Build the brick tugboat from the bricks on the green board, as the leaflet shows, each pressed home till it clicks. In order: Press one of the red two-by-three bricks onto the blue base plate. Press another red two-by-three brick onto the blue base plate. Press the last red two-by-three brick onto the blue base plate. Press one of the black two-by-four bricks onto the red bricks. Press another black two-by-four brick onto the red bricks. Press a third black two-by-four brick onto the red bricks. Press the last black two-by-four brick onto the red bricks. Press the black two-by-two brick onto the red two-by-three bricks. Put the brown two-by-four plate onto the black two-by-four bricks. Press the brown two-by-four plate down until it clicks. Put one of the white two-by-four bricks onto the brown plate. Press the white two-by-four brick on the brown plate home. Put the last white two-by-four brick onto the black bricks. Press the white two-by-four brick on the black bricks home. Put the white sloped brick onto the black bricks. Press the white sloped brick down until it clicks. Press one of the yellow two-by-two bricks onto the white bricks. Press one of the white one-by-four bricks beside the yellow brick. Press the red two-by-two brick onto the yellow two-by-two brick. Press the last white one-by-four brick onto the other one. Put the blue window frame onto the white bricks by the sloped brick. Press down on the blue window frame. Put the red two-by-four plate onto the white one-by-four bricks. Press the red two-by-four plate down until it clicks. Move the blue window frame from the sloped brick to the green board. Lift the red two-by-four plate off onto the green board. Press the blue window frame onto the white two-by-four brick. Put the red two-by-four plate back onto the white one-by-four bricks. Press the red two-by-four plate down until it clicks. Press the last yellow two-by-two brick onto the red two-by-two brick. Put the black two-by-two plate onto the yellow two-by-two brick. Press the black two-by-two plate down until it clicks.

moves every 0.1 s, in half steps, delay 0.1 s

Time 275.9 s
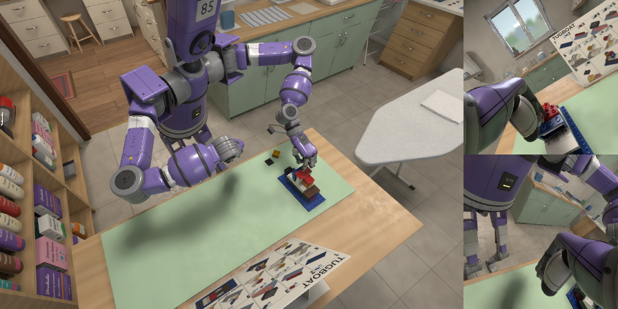C552 R495683385500600500531500595000t522544581i517548625m506543574r490540566e424642333 L564686373512594468450534580000t521456580i517450625m506456575r490460567e570622475

L499506502
L498492500i500501500
L498486500
L500482500
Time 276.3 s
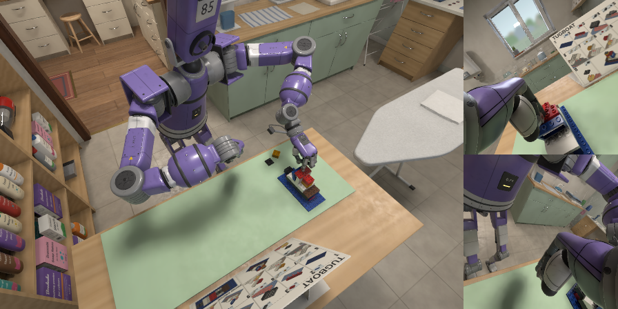C552 R495683385499600501531500595000t522544581i517548625m506543574r490540566e424642333 L564685373512594469450533580000t521456580i517453624m506456575r490460567e570621475

L505488495i500499500
L507496488
Le500494490
Li500498501
